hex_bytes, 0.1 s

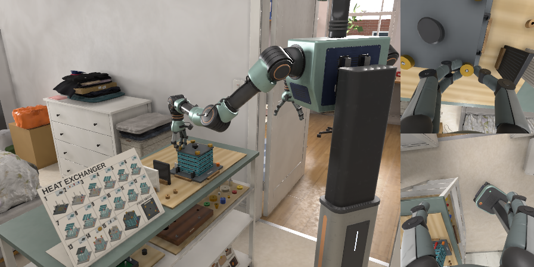R 493 532 1763, 1 100 -1, 79 -1 -61, 126, tips 0 -80 143, 12 78 144, -12 79 144. L -124 604 1506, 0 100 1, -52 1 -86, 19, tips 0 19 147, 12 -17 147, -12 -16 147. Base. Camera 759, -1 33 94, 100 3 0

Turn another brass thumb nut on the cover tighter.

8008008008008008000008008008008008008008008008007F58027F67FF8029AAFDC8007A97DB8008467E480083A7E4800800800
